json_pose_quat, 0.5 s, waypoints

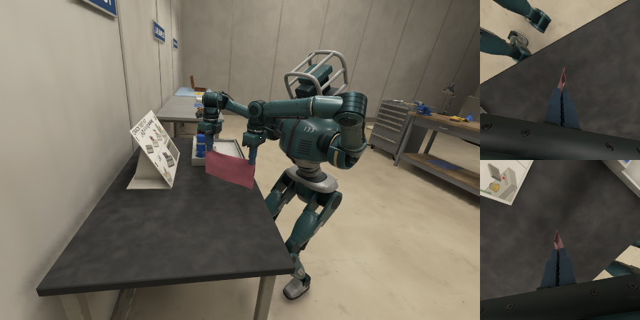R 473 -192 191, 1 1 -100, -94 -33 -1, 2. L 397 10 191, 0 -1 -100, 94 34 -1, 2. Base. Camera 966 590 541, -60 -69 -40, -78 63 8
{"right": {"position": [0.473, -0.192, 0.191], "rotation": [0.004, -0.815, 0.579, -0.001], "gripper": 0.002}, "left": {"position": [0.397, 0.010, 0.191], "rotation": [0.000, -0.574, -0.819, 0.003], "gripper": 0.002}, "base": [0.000, 0.000, 0.000]}

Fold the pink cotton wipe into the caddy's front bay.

{"right": {"rotation": [0.005, -0.815, 0.579, -0.001], "gripper": 0.001}, "left": {"rotation": [0.001, -0.574, -0.819, 0.003], "gripper": 0.001}, "base": [-0.008, -0.007, -0.181]}
